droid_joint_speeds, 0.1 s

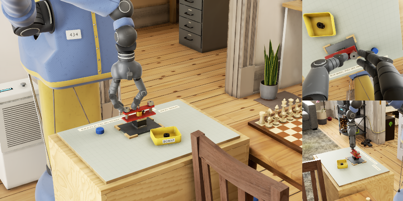R joints 129 20 -125 111 -60 27 -73, 704 -51 122, 0 -1 -100, -35 -94 1, 25, tips 0 -24 176, 15 23 178, -15 23 178. Torso joints 525. Camera 2249 -754 894, -81 42 -41, 47 88 -1

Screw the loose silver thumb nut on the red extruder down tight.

[0.11, -0.08, -0.17, 0.01, 0.19, 0.06, -1.88, 0.83, 0.000, 0.000, 0.000, 0.000, 0.000, 0.000, 0.000, 0.000, 0.000, 0.000]
